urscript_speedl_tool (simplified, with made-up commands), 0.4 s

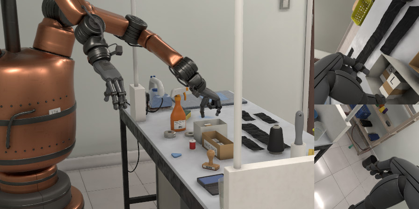R -126 354 1380, 0 100 0, 53 0 -85, 81, tips 13 -10 103, 18 89 104, 3 90 105, -11 90 102. L 186 552 1919, -5 99 16, -95 0 -32, 29, tips 12 -10 105, 13 -68 105, 5 -36 62, -8 -34 55. Camera 656, -1 26 97, 100 3 0

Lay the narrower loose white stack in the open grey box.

right: speedl(in_tool([0.000, 0.000, 0.000, 0.00, 0.00, 0.00]), a=5)
right: rq_move(0)
right: set_thumb([0.000, 0.000, 0.000])
right: set_index([0.000, 0.000, 0.000])
right: set_middle([0.000, 0.000, 0.000])
right: set_ring([0.000, 0.000, 0.000])
left: speedl(in_tool([-0.019, 0.000, -0.110, 0.00, 0.00, 0.00]), a=5)
left: rq_move(163)
left: set_thumb([0.000, 0.000, 0.000])
left: set_index([0.000, 0.000, 0.000])
left: set_middle([0.000, 0.000, 0.000])
left: set_ring([0.000, 0.000, 0.000])
